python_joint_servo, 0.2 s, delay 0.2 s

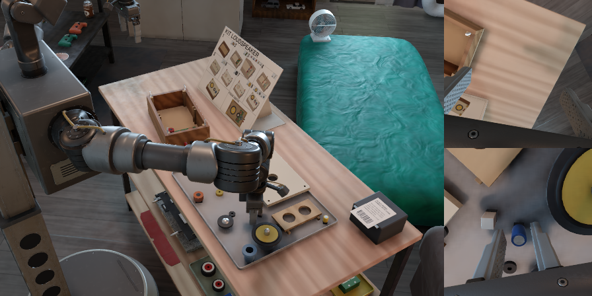R joints 103 56 -126 104 -64 1 -6, 468 -435 832, 0 0 -100, -62 -79 0, 31. L joints -39 140 44 100 -75 35 139, 503 383 1103, 0 0 -100, 0 100 0, 110. Torso joints 700. Base. Camera -167 -1147 1892, 45 62 -64, 81 -58 1
right.servo_j([1.797, 0.986, -2.196, 1.821, -1.120, 0.020, -0.103])
right.gripper.move(0.031)
left.servo_j([-0.681, 2.445, 0.766, 1.750, -1.310, 0.604, 2.433])
left.gripper.move(0.110)
torso.move(0.700)
base.move(0.000, 0.000, 0.000)

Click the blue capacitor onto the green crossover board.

right.servo_j([1.797, 0.986, -2.195, 1.822, -1.121, 0.020, -0.103])
right.gripper.move(0.000)
